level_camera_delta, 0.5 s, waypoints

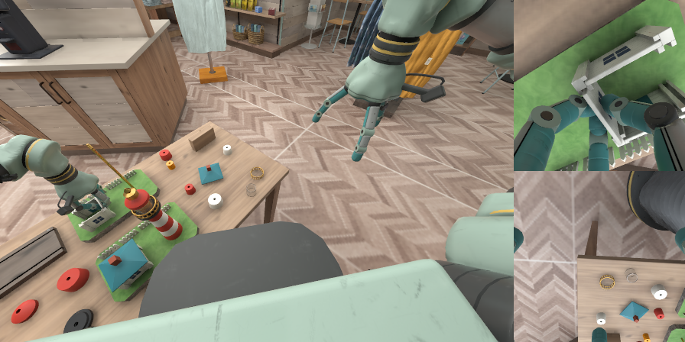R 217 257 324, 0 100 0, -92 0 -39, 142, tips 0 -82 147, 71 41 147, -71 41 147. L -528 532 273, -1 100 -4, -65 -3 -76, 0, tips 0 10 146, 5 -4 146, -6 -4 145. Base. Camera 1339, 0 79 62, 100 0 0

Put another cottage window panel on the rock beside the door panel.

R500500500m500500500 L500508500500500500500t500501500i499500500m501500500 B500500500
